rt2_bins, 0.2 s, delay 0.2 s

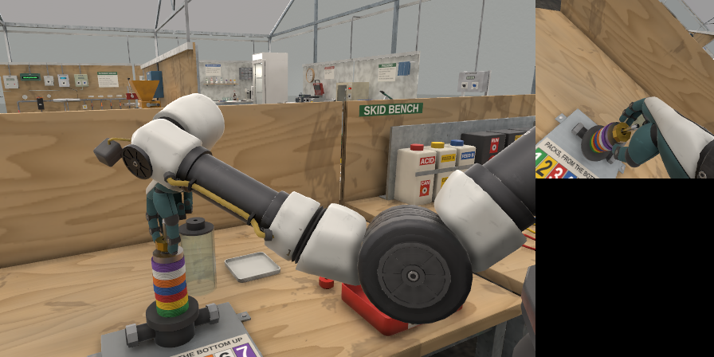R 616 -211 168, 0 0 -100, 83 -55 0, 42, tips 15 18 124, 24 75 125, 6 75 125, -10 41 64, -22 40 57. Base. Camera 227 232 413, 41 -88 -24, -91 -41 -1

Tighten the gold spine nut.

0 128 128 128 128 128 213 143 128 128 128 128 128 128 128 128 128 128 128 129 129 128 129 128 128 128
